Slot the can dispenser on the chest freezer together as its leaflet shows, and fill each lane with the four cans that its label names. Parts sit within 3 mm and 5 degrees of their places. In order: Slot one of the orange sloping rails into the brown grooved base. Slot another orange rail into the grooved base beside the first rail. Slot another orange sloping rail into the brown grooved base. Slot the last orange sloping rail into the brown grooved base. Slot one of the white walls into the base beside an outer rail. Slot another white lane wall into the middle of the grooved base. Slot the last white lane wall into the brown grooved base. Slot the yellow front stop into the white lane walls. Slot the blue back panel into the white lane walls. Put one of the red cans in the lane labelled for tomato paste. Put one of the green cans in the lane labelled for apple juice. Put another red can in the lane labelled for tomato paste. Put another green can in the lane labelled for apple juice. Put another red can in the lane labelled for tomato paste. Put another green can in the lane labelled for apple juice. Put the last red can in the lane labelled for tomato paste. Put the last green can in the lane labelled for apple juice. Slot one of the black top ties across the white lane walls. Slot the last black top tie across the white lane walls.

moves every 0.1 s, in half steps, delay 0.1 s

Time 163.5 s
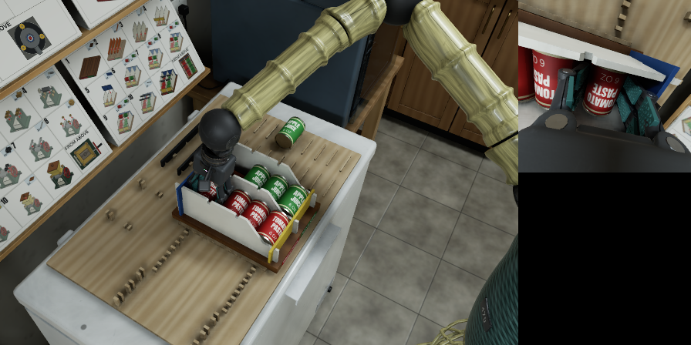C549 R479736439486599508416484551057e580639498

hold
hold
hold
R502498500
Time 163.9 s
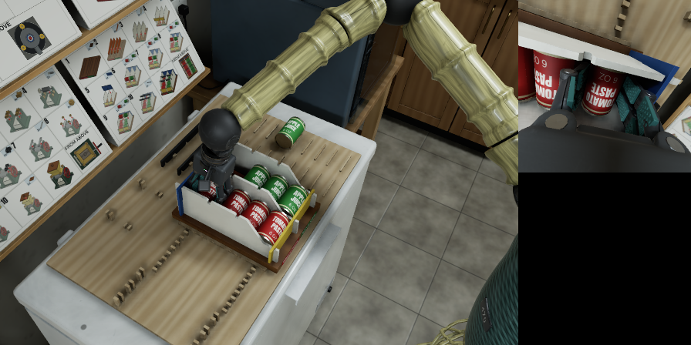C549 R479736439486599508416484551057e580639498

R504480499
R504460497
R503442495e515482501
R503434495
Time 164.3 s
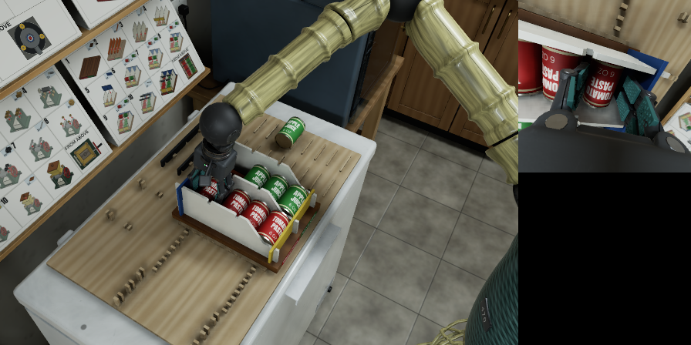C549 R479730439486599508416484551058e582637498

R506432501
R507434507
R517452525500500498500e530494519
R530472547497500496510
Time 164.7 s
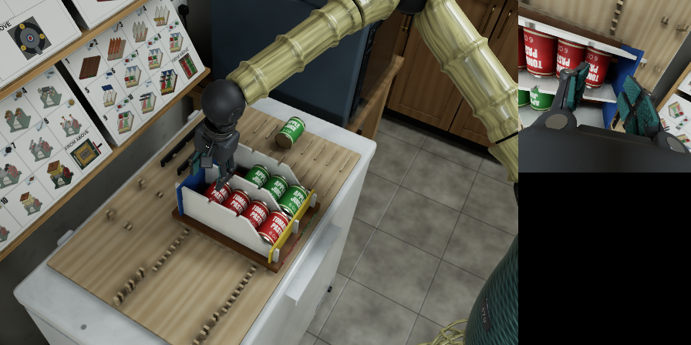C549 R480717439486599508416484551057e586631498

R546490571497500494500
R559498582497500494500e572522555
R567500581499500494500e576530559
R569504582499500494500e578534556
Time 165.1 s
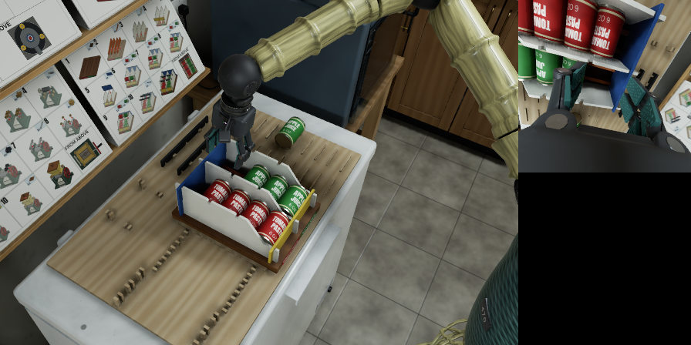C549 R491714455489599505415488551068e599634508

R567504583499500494500e579534552
R565506583497500494500e579540548
R565518581497500494500e576546544
R564530579499502494500e573550541
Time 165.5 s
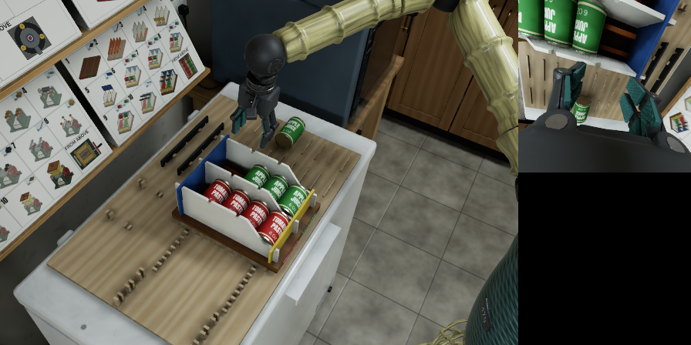C549 R506715473492600503415492551067e616643520

R562538578498502492500e568554538
R561540576498500492500e568558534
R561542576499500494500e567562530
R559542574499500494500e568566528
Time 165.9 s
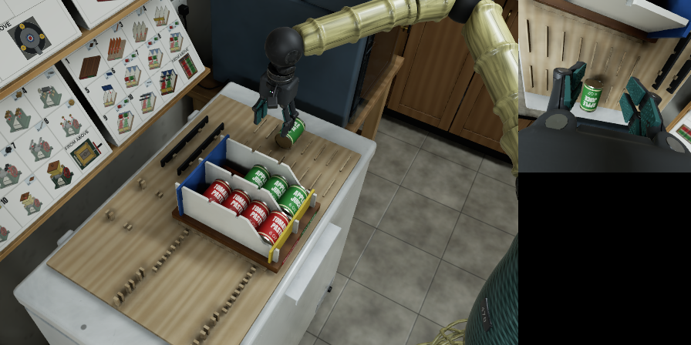C549 R519723490497600501415496552067e632655529

R551534565e557556520
R543530553499500496500
R529520535
R518512521502500498500
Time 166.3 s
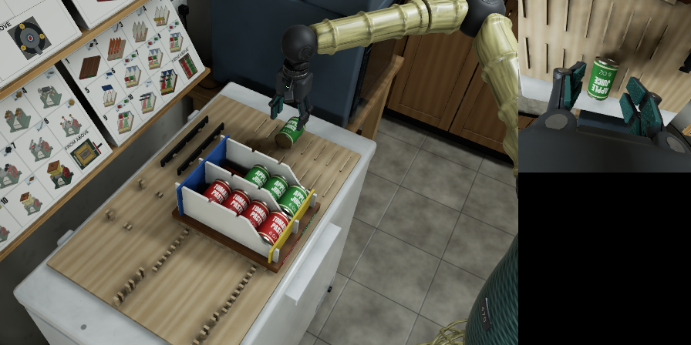C549 R530731504499600500414499552068e646668533

R508504509502500498500
hold
hold
hold
